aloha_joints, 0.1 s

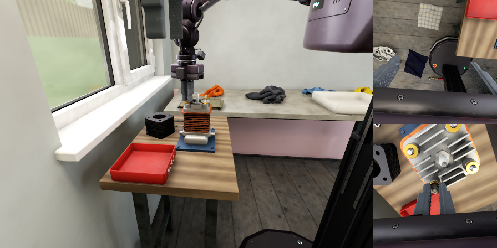R joints 103 36 -119 104 -67 5 91, 464 -165 192, 0 0 -100, -90 43 0, 12. L joints 143 45 -128 115 -78 33 151, 434 227 399, 0 0 -100, 0 -100 0, 110. Torso joints 837. Base. Camera 369 512 383, 14 -91 -40, -99 -14 -2
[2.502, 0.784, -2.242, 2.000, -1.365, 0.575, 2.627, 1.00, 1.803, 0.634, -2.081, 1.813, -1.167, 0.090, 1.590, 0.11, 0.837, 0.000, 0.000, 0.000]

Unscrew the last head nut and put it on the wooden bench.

[2.500, 0.785, -2.243, 2.001, -1.363, 0.573, 2.628, 1.00, 1.842, 0.614, -2.138, 1.818, -1.123, 0.114, 1.105, 0.00, 0.839, 0.000, 0.000, 0.000]
